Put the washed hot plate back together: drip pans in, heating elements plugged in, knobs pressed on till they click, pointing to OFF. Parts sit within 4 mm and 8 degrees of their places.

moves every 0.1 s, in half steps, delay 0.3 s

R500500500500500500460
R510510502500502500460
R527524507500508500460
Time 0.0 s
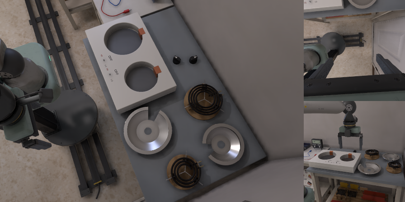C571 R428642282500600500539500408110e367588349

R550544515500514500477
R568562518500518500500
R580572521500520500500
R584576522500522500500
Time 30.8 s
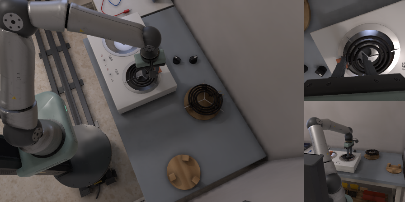C571 R502702351500600499402500481041e417613347

hold
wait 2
R500486500
R503472497500500500507
R530468480500496500500
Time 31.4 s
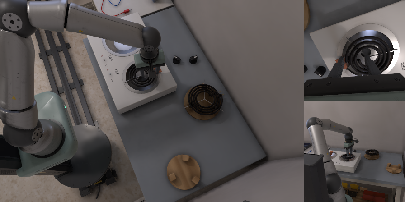C571 R501702351500600499402500481052e416612347

R561472458500492500500e546510489
R586486440502490501500e571522486
R596498432502488501500e588530482
R602510428500488500500
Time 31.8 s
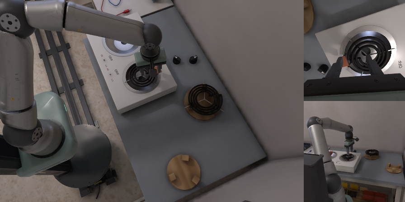C571 R504698350500600499402500480059e418611345

R601518430500488500500
R600526431500488500500
R592528435501488498500
R572524448501490498500
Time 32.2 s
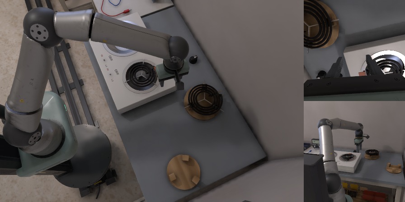C571 R524696335500600500404499472059e436618341

R550518464501494498500
R526510485
R509502495
hold
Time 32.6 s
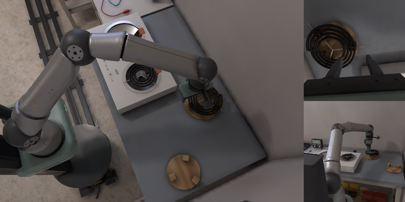C571 R543702321499600500407499464059e455628333

hold
R499508502500498500500
R500518500
R500526500500498500500
R500528500
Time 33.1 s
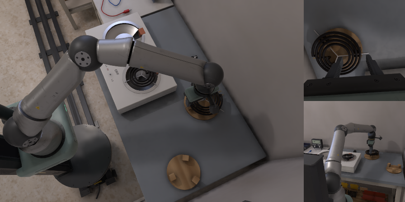C571 R546703319500600500407500463059e458631331

R499522502
R500514500
Re500508506
hold
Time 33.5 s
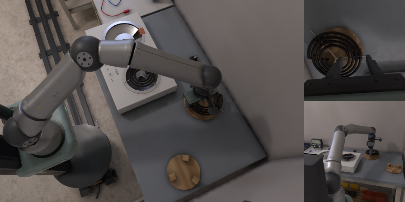C571 R546708319500600500408500461059e459632331

hold
R501500498500500500460
R500500500500500500460
R500500500500500500460
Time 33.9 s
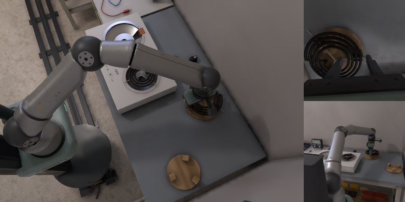C571 R546710319500600500408500461059e459633332

R500500500500500500490
R500500500500500500490
R502500501500500500490
hold
R500500500
hold
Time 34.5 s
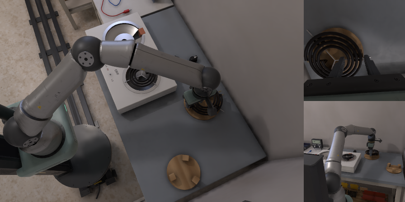C571 R546710319500600500408500461049e459633332

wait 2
R500492500
R500480500
R500462500
R497448503
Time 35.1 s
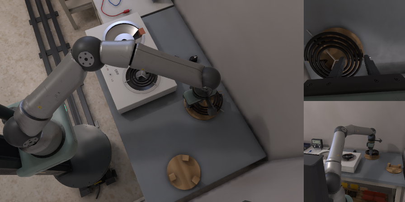C571 R546710319500600500408500461049e459633332

R476432520
R451424540
R426438558
R411460569e410446538
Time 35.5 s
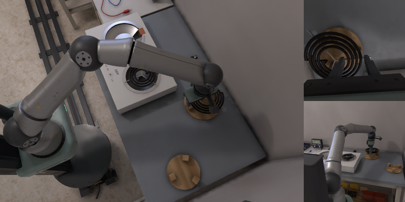C571 R546703319499600500408499462049e458631331

R404474575
R401484576
R401492576
R400496578500498500500
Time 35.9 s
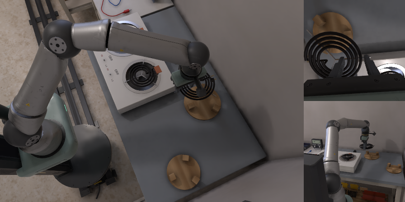C571 R531690331500600500408500462049e442619337

R403498576e413472511
R403498576e416478508
R400498578e420480504
R400498578
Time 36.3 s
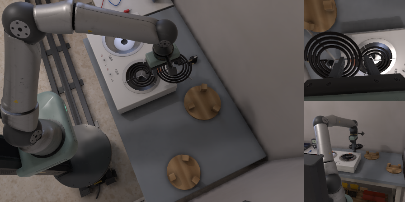C571 R510688348500600500408500461049e422610341

R403498576
R403500576
R401500576
R403504576
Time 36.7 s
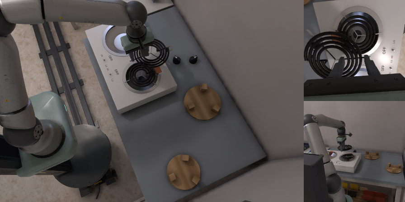C571 R488688365500600500408500461049e404605342

R407516572e446506510
R417532563e454514517
R448544541
R480546518
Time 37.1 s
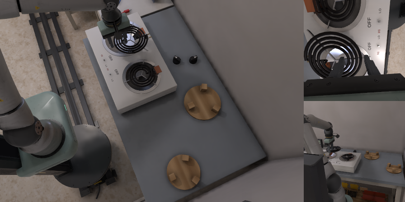C571 R467689382500600500408500461049e390604341

R497528503
R500508500
hold
hold
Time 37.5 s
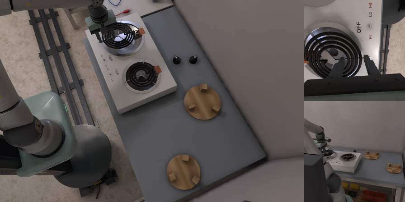C571 R455698391500600500408500461049e384607345

R502508501
R502516501
R502516501501500498500
R504508502
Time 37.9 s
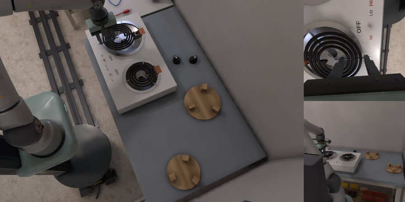C571 R455699392500600500408500461049e384607346

R509502504
R515500506
R518500508
R522498509
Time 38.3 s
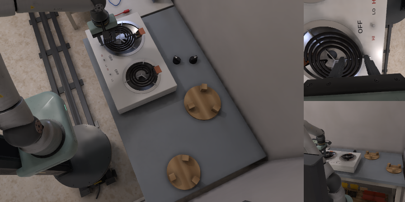C571 R455702392500600500408500461049e384608347

R522498509
R518498508
R517500507
hold
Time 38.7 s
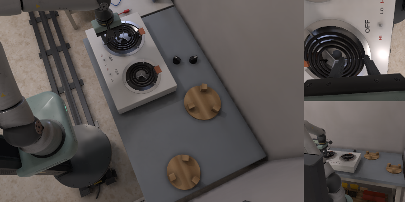C571 R459702393500600500408500461049e387610350

hold
hold
R504498502
R498498499
R497498497
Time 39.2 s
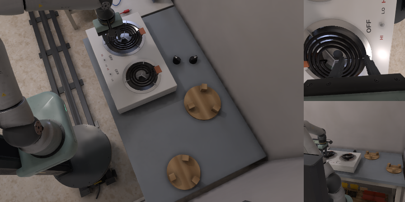C571 R460702394499600500408499461049e389611351

R497498497
hold
hold
R497500497500500500511
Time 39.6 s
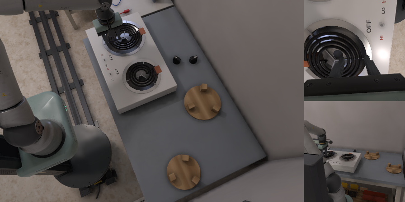C571 R460702394500600500408500461049e388610350

hold
hold
hold
hold
hold
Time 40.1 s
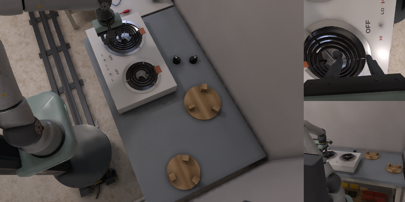C571 R460702394499600500408499461060e388610350

R500486500
R504472500501496498465
R535468495501480498500
R572472489501462498500e547502502
R603482482501450498500e570512510
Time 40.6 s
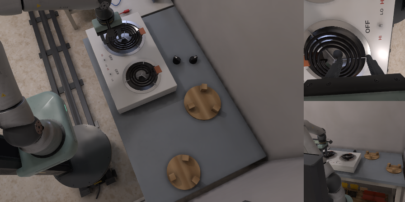C571 R460700394500600500408500461059e388610349

R614492481501444498500
R623500480499442497500
R624502478500442496500
R621504479502442496500
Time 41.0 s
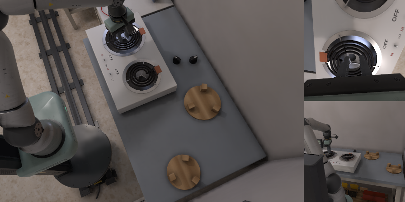C571 R476695391501600501424501435025e397610349

R621506479502442496500
R623516480500442496500
R621522481500442496500e599558496
R619530480500442496500e600566490
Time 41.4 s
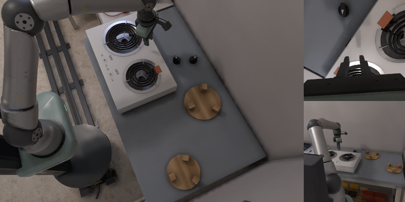C571 R504696386503600502459503409025e418616350

R616536481500442496500e602576480
R614540481500444496500
R606540484500446496500
R583534487500456496500
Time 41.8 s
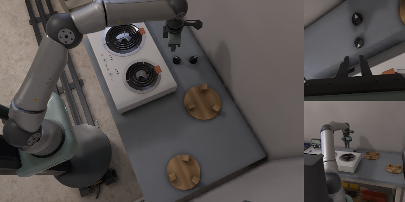C571 R530701381504600502503502400025e441629348

R556526491500470496500
R529514499499484497500
hold
hold
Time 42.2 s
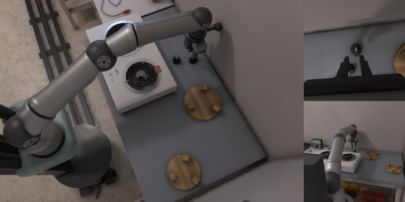C571 R550709377506600503538501408025e463649341

hold
R498512499
R498522499
R500530500
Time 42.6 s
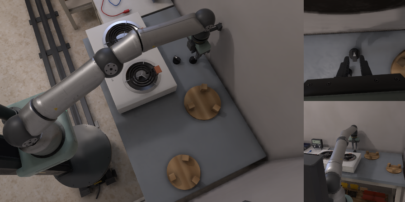C571 R553710377506600503542500409025e467656338

R500534500
R500528500
R500518500
hold
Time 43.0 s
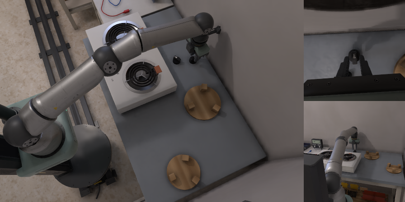C571 R553715377506600503542500409025e466656339

hold
hold
R500500500500500500475
hold
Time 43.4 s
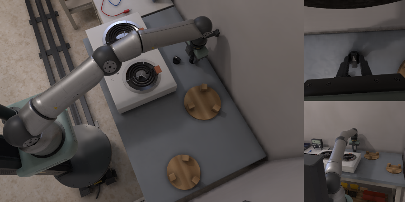C571 R553719377506600503542500409025e466656340

hold
hold
hold
hold
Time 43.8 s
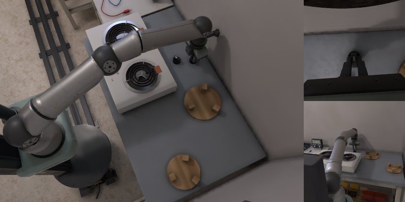C571 R553719377506600503542500409013e466656340

R500488500
R496472500
R476454494
R452444486501502498500
R424438479
R407442474e402382511
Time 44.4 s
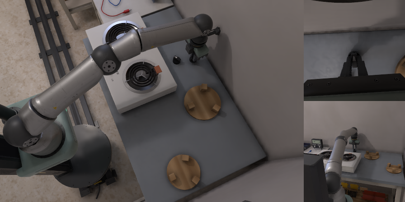C571 R552715377506600503542500409013e465655340

R399446473e402396502
R397450472499502502500
R394456469
R392464468
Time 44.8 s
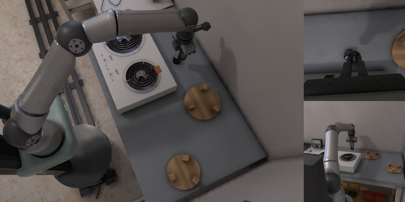C571 R534702373508600504541501409013e448630343

R389476469
R387488470497502501500
R387496470e417444450
R387498470e421450439
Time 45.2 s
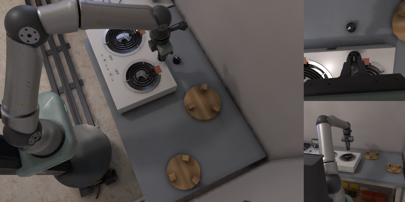C571 R511693366507600504541501409013e427610337

R388500468e429454425
R388500468500502500500e439460412
R389502469
R397504472
